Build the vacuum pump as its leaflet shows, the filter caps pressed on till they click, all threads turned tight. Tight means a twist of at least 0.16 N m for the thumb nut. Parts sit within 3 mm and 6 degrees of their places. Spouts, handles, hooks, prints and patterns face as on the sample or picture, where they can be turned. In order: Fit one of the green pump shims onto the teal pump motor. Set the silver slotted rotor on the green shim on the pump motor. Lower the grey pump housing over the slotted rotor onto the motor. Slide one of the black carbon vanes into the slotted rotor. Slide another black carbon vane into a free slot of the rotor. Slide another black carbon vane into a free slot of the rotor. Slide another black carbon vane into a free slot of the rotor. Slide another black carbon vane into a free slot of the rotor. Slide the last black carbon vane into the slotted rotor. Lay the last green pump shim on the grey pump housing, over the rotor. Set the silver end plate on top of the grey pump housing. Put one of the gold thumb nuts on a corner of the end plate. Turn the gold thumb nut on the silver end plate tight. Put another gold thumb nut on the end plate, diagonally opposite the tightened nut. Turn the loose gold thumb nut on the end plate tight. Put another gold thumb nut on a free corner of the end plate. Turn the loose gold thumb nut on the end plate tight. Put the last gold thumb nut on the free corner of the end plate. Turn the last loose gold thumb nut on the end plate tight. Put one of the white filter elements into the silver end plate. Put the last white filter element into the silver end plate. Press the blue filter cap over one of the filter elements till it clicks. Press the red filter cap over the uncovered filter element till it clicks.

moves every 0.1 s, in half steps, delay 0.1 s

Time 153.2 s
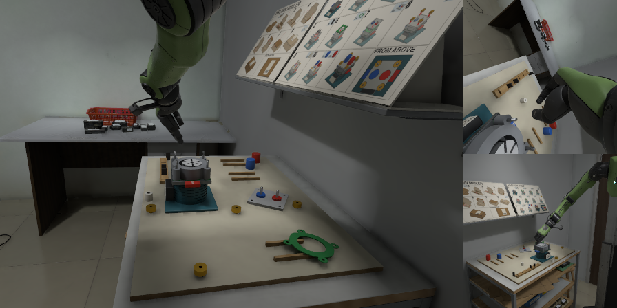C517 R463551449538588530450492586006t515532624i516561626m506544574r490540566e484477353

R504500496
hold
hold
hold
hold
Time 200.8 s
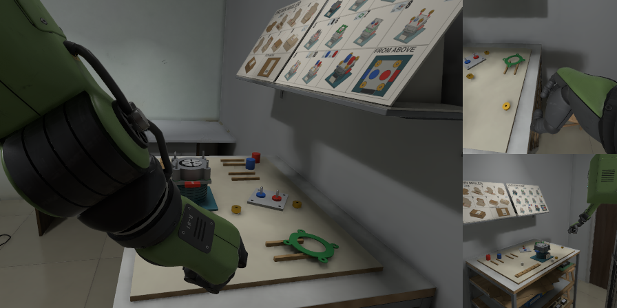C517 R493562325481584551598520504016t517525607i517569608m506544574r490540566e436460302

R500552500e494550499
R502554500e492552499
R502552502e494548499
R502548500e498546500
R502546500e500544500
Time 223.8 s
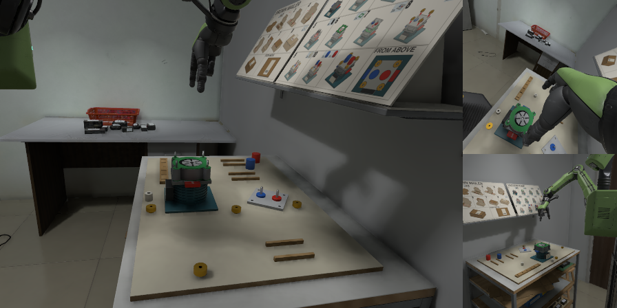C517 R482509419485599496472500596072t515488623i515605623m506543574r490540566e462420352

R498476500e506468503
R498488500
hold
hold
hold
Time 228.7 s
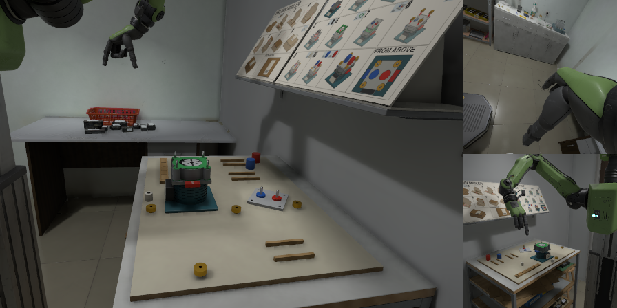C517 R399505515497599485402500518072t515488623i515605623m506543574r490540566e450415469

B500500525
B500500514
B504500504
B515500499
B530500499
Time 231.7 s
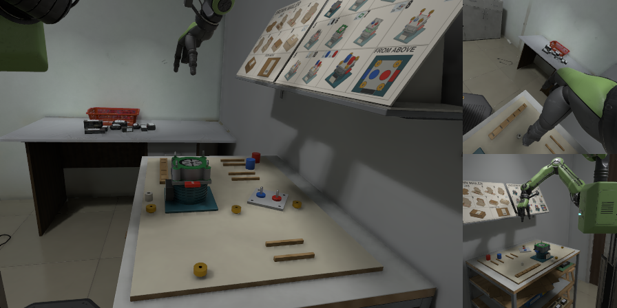C517 R467505469487599492446500584072t515488623i515605623m506543574r490540566e468416399

B500500488
R498500502
hold
hold
hold
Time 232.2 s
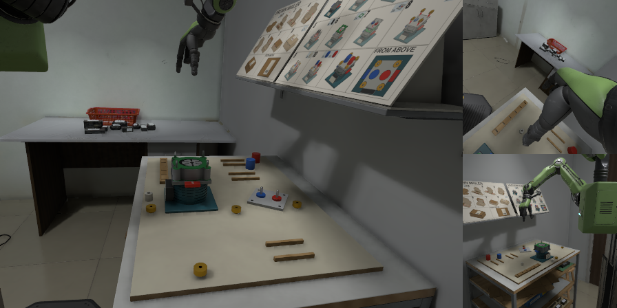C517 R468505466487599492448500585072t515488623i515605623m506543574r490540566e468416397

hold
hold
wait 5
B500500496
B500500488
B500500483
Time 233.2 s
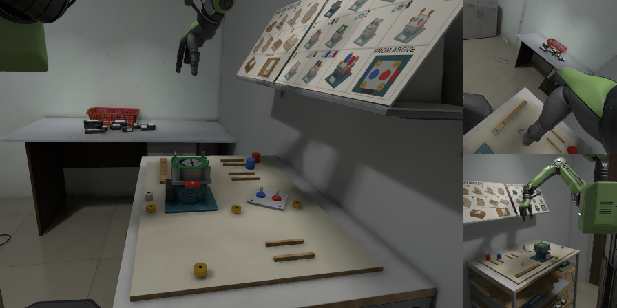C517 R469505464487599492449500586072t515488623i515605623m506543574r490540566e467415396

B500500487
hold
hold
hold
hold
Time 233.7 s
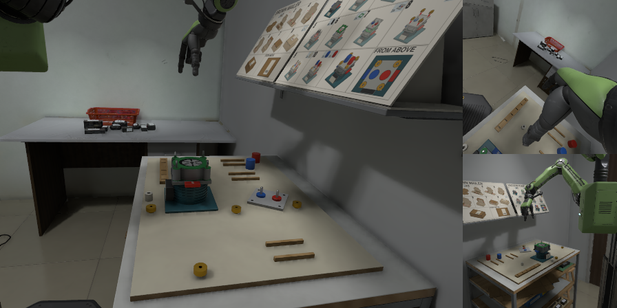C517 R470505462487599493451500587072t515488623i515605623m506543574r490540566e467416393

hold
hold
hold
hold
hold
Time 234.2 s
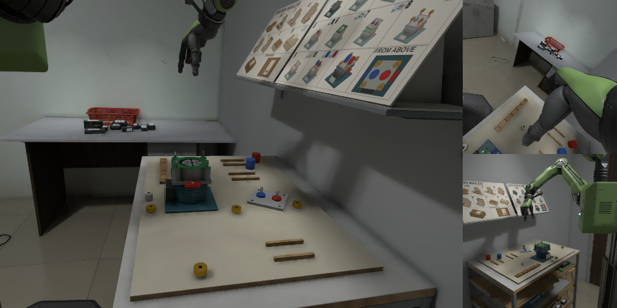C517 R470505462487599493451500587072t515488623i515605623m506543574r490540566e467416393

hold
hold
R513510506504508498500t500505501i500497501
R531524514508518497500t500515501i500483502
R543534515515524496500t500516501i500482502
R549538514519528494500t500513500
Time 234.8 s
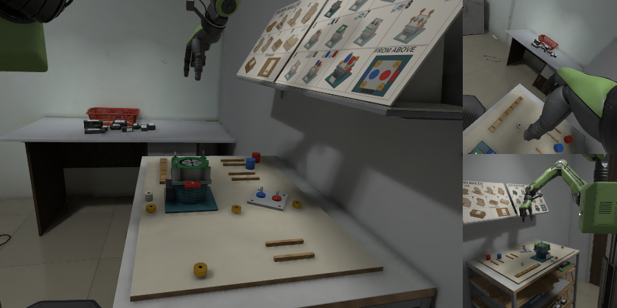C517 R476509465488599500461495592051t515501624i515590625m506543574r490540566e470420390

R549538512519532494500t500504500
R545536507519532494500t500510500i501490500m500500498r500500498
R542532505521530494500t500502500i500499500m500500501r500499500
R538530502521530494500r500500501
R536528498521530492500r500500501
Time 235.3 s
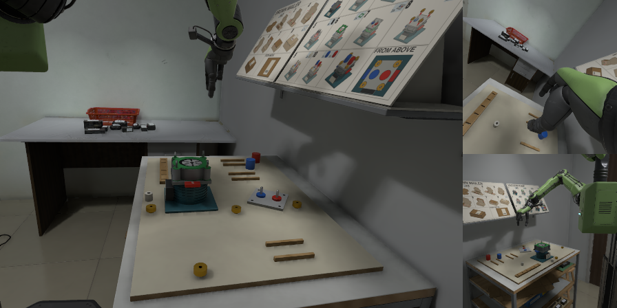C517 R488519467496598521488478597040t515509624i515585626m506543574r490540566e476436378

R537524496521530492500
R535520496521530492500
R533516494519530492500
R533514492519532492500
R533512490517532494500
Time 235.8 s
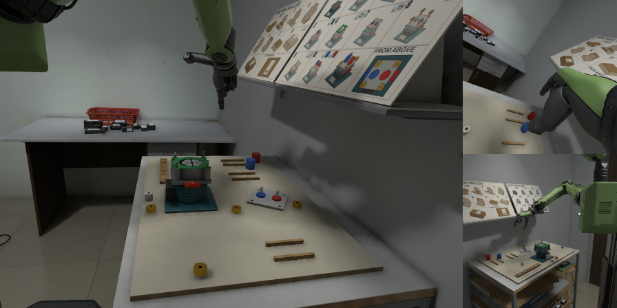C517 R499524466512591539514460591042t515508624i515586626m506543575r490540566e476455363

R535512490517532494500
R534510488515532494500
R534508486513534493500
R534508486513534493500
R534510484513534495500
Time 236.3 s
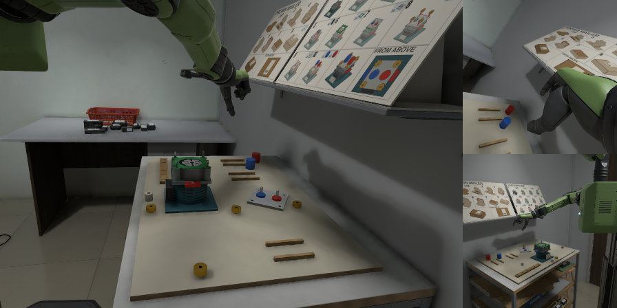C517 R509527463530584544538447576042t515508624i515586626m506543575r490540566e471477354

R536508482510536497500
R535510480510536499500
R535512480508536499500
R535514480506536501500
R535518480506536505500
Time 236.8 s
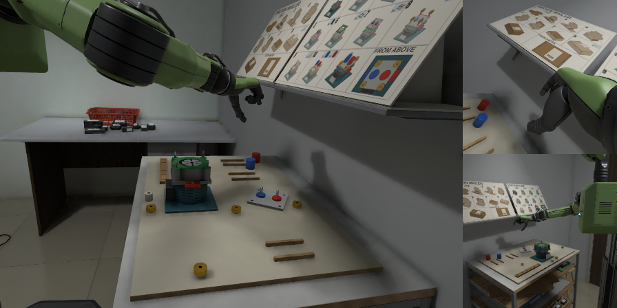C517 R519530457545581538560441554042t515508624i515586626m506543575r490540566e464499353

R533522480503536506500
R532524482501536508500
R530526483501536512500
R530530485500534514500
R528532485498532516500
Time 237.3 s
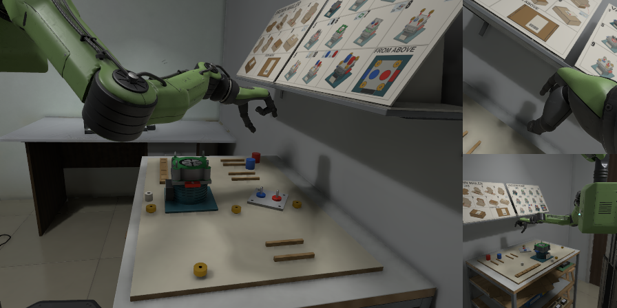C517 R528537451547585524580447529042t515508624i515586626m506543575r490540566e458520363

R526534485498532518500
R524536485498530520500
R522540484498530522500
R518542484497528524500
R516544486495528524500
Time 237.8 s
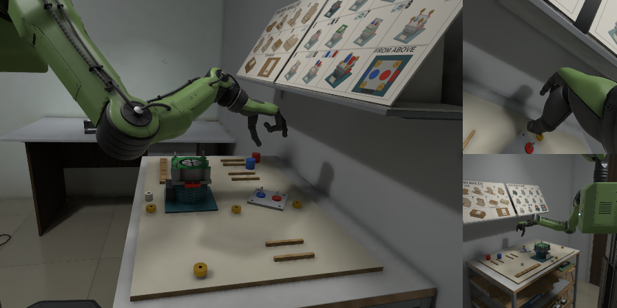C517 R534549446534593510594465505042t515508624i515586626m506543575r490540566e457530378

R514546483495528524500
R512548481497528524500
R509550477497528524500
R505554474498528522500
R499558470498528522500
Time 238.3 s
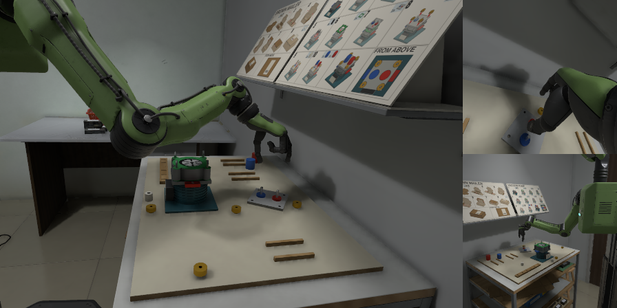C517 R536563441513599501597487480042t515508624i515586626m506543575r490540566e457533389

R496560467498528520500
R495552471500524516500
R494538479499518510500
R495520487499510506500
hold
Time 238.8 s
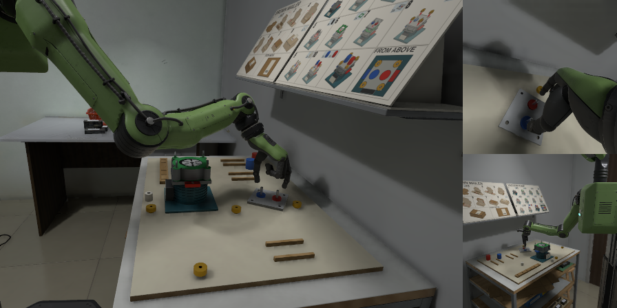C517 R534575434500600499592500461042t515508624i515586626m506543575r490540566e457534393

hold
hold
R500514500500496498500
R500528500502494498500
R498528500502494500500
R500520502
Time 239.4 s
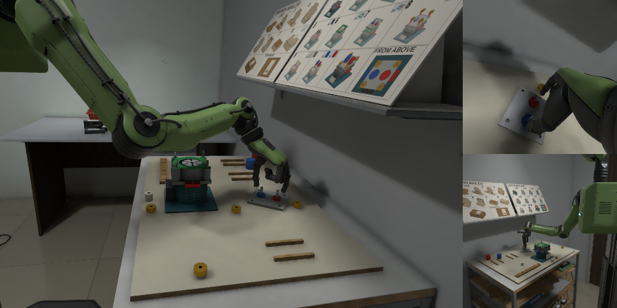C517 R534579434501600500593499464042t515508624i515586626m506543575r490540566e456535392

R500512500
hold
hold
hold
Rt500506500i500496500
hold
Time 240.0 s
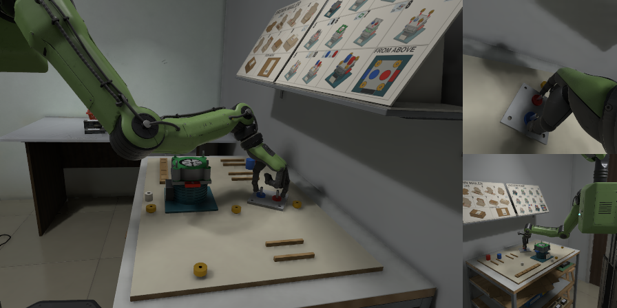C517 R534581434500600500594500465042t515508624i515586626m506543575r490540566e455536392

Rt500505500i500496500
Rt500504500i500495500
Ri500495500
Rt500498500i500495500
Rt500506499i500494499m500500499r500500499
Rt501514498i502487498m500500497r500500497
Rt501522497i502482497
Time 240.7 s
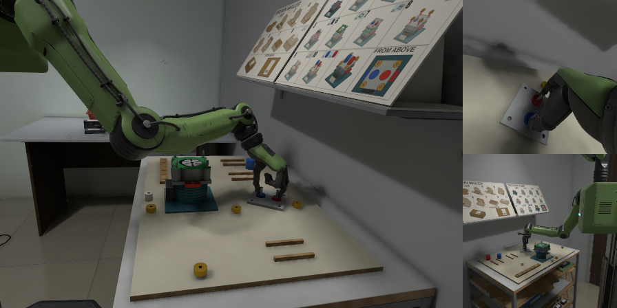C517 R534581434500600500594500465032t515514624i515578625m506543573r490540565e455536392

Ri502482497m500500497r500500497
Rt501522496i502480496m500500497r500500497
Ri502479496m500500497r500500497
Rm500500497r500500497
hold
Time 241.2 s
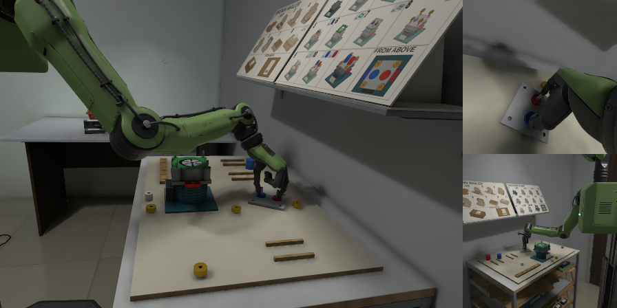C517 R534581434500600500594500465030t515516624i515578625m506543568r490540560e455536392

Rm500500497r500501497
R500496500
R500486500m500500497e498486500
R500472502r500501499e498470500
R498458502e500460500
R498446500m500501499r500501499e502458498
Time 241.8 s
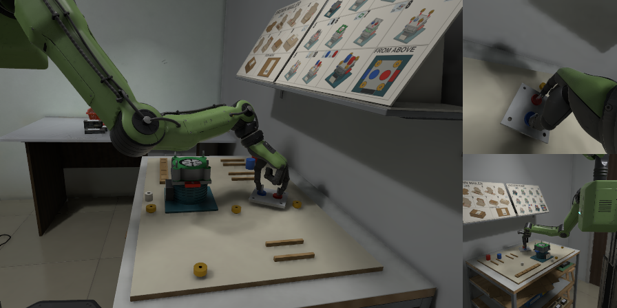C517 R534578434500600500594500465030t515516624i515578625m506543564r490542557e455530392

R500444500e502456498
R500450500e502456498
R500452500e500456498
R498454500e500456498
R498454500e500456500
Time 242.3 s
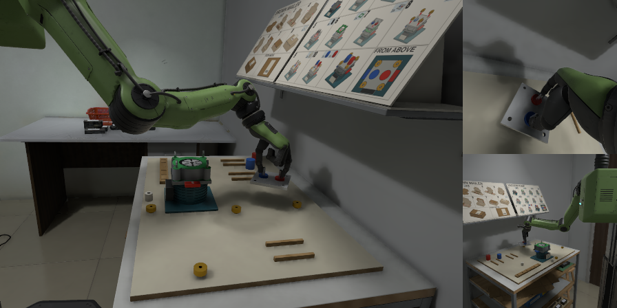C517 R534564434500600500593500464030t515516624i515578625m506544563r490542556e456518392

R498454500e500456500
R500452500e500456500
R500454500e500456500
R500454500e500456500
R498460500e498458500
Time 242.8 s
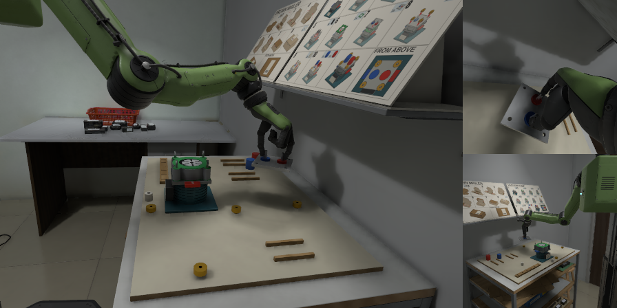C517 R534552434500600500593500464030t515516624i515578625m506544563r490542556e456505392

R498470500e498464500
hold
R500494502
hold
hold
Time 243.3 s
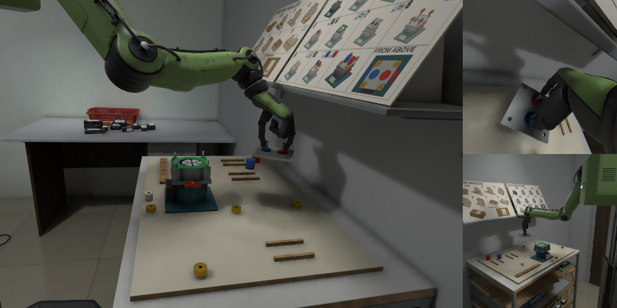C517 R534547434500600500594500465030t515516624i515578625m506544563r490542556e455501392

hold
R481506490500506500500
R464512478500514502500
R461496469498524504500
R463476468495530506500
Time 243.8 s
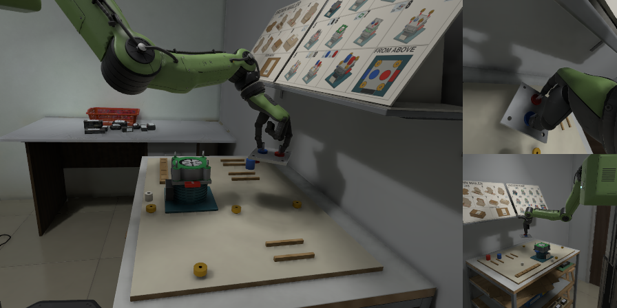C517 R529549431499600500591501458030t515516624i515578625m506544563r490542556e453502388

R461472469495532506500t503521496m500501499r500501500
R461478471495532506500
R468482476495526506500
R476484483496518504500
R487488490498510504500
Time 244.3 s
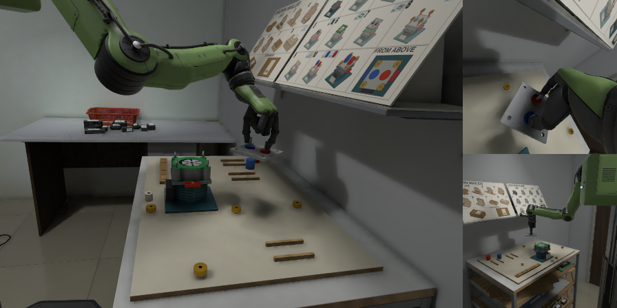C517 R520543423494600497576502435031t516516624i515578625m506545563r490543556e453501386

hold
hold
R500498502500500500500
hold
B500500505
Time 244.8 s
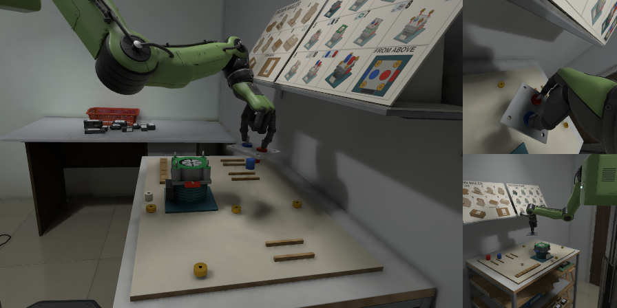C517 R519542423493600496574502433031t516516624i515578625m506545563r490543556e453501386

B500500514
B500500525
B500500536
B500500545
B500500553
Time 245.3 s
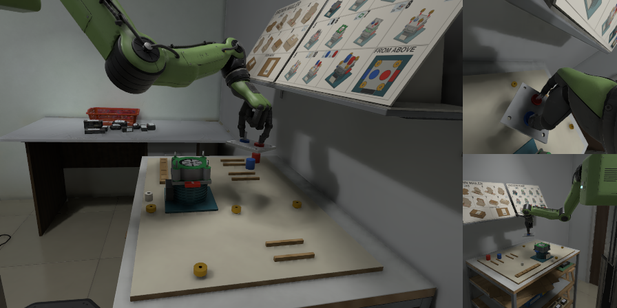C517 R517542440494600495581502441031t516516624i515578625m506545563r490543556e456501397

R498496502t500521496 B500500560
B500500566
R498498504 B500500571
B500500575
R498498502500498500500 B500500577
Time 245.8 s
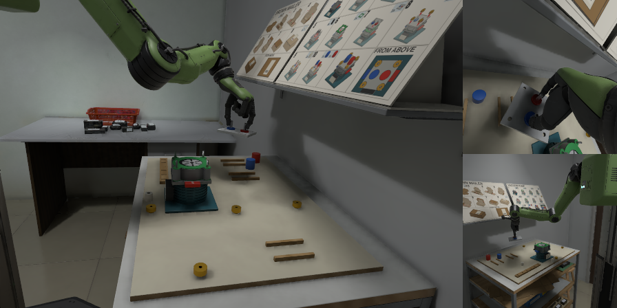C517 R506542480495600494593503463031t515516624i515578625m506545563r490543556e458501422

B500500579
R498496500 B500500579
B500500577
B500500573
B500500569
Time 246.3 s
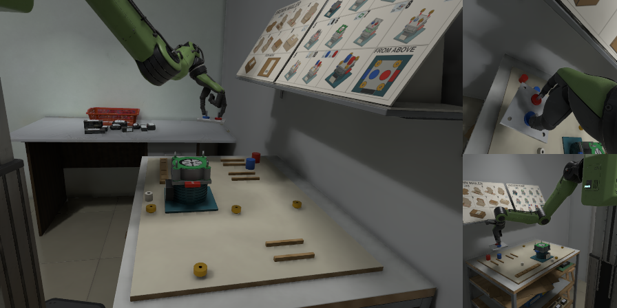C517 R481542520497600492600503493031t515516624i515578625m506545563r490543556e452501451

B500500564
B500500558
B500500550
R500498498 B500500541
B500500531
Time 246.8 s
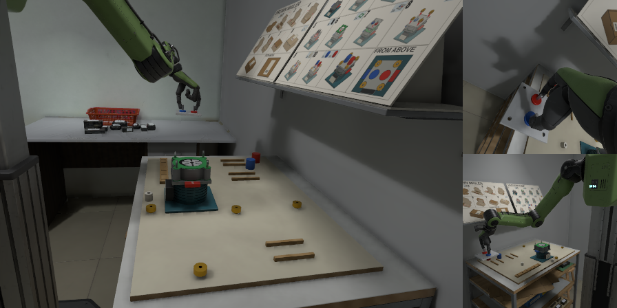C517 R457542543499600492599502514031t515516624i515578625m506545563r490543556e443501470

B500500521
B500500511
R500498498500502500500 B503500503
B510500500
B520500500
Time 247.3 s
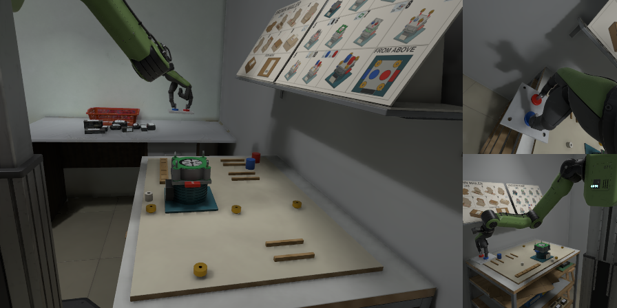C517 R452542548499600492598502517031t515516624i515578625m506545563r490543556e440501475

Rt503521496 B531500500
B541500500
B549500500
B555500500
B561500501
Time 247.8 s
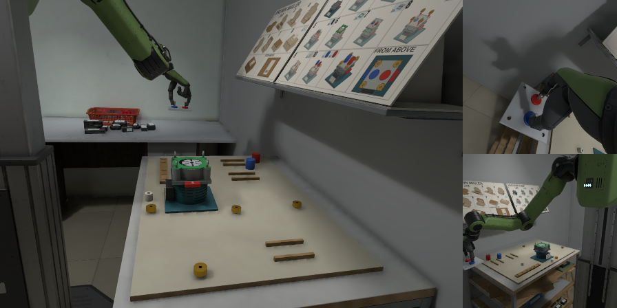C517 R446542571499600492598502517031t516516624i515578625m506545563r490543556e435501498

B565500501
B566500501
B566500500
B563500500
B560500501
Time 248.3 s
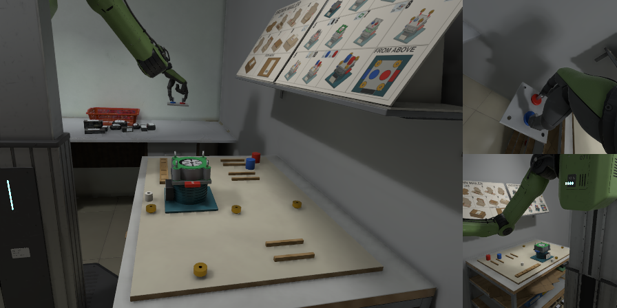C517 R438542607499600492598502518031t516516624i515578625m506545563r490543556e427501533

B554500501
B547500501
B539500500
B530500500
B520500500
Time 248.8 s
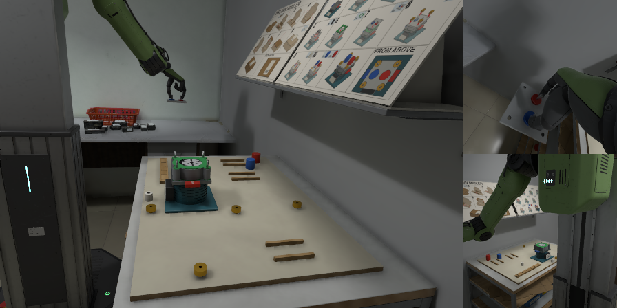C517 R432542631499600492598502518031t516516624i515578625m506545563r490543556e421501557

B509500500
Rt500521496 B501500497
B499500491
B500500483
B500500475
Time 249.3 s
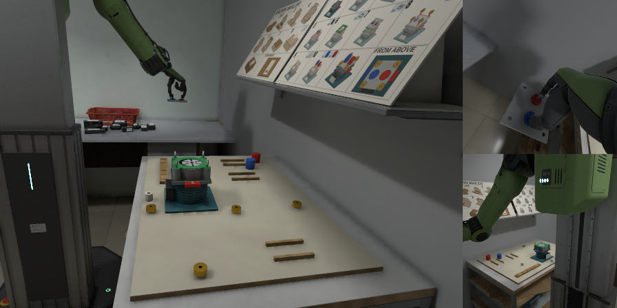C517 R435542630499600492599502515031t515516624i515578625m506545563r490543556e422501557

R500500502 B500500468
B500500462
B500500456
R500496498 B500500449
B500500443
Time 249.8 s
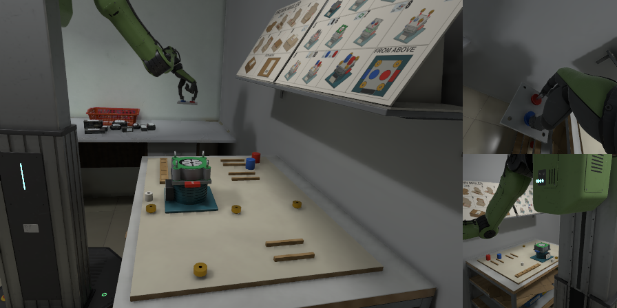C517 R453542614498600492600502500031t515516624i515578625m506545563r490543556e429501543

R500498500 B500500438
B500500434
B500500430
B500500426
B500500423
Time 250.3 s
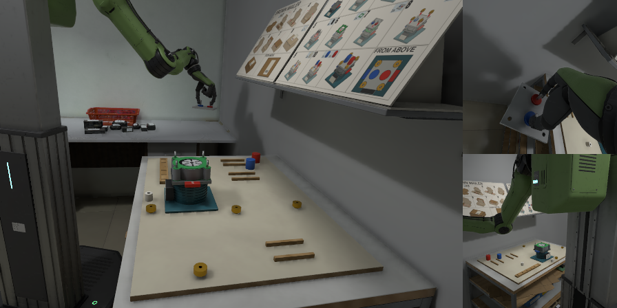C517 R478542580496600493597502474031t515516624i515578625m506545563r490543556e437501518

B500500420
B500500418
R498496498 B500500418
B500500417
Rt503521496 B500500417
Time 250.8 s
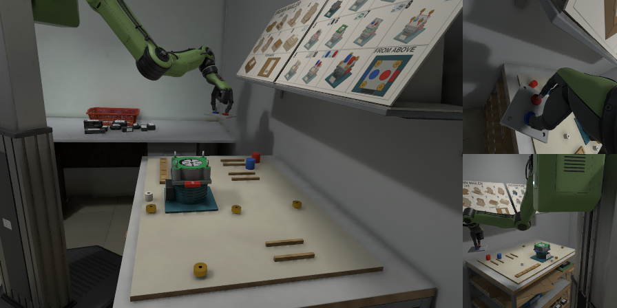C517 R497542528494600495582502443031t515516624i515578625m506545563r490543556e437501487

B500500418
B500500420
B500500423
B500500426
B500500429
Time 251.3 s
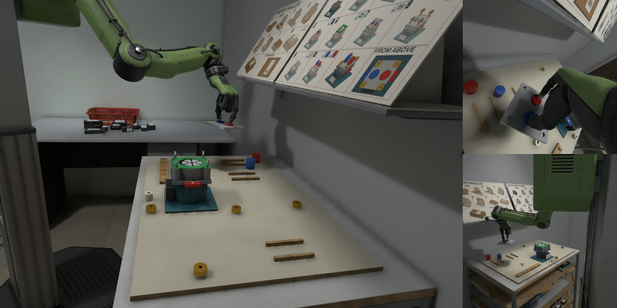C517 R498542485493600497564502423031t516516624i515578625m506545563r490543556e428501458

B500500433
B500500438
B500500443
B500500449
R500498502 B500500456
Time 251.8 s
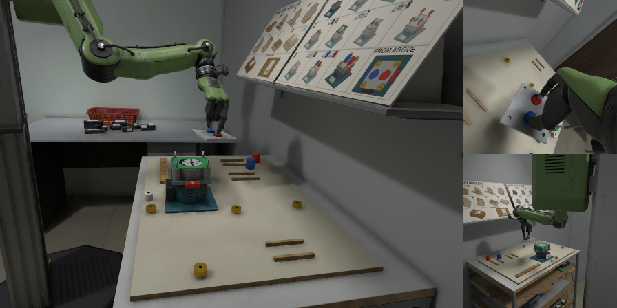C517 R490542449492600498544502410031t516516624i515578625m506545563r490543556e416501439

B500500462
R500496502 B500500468
Rt500521496 B500500475
R500496502 B500500483
B500500491
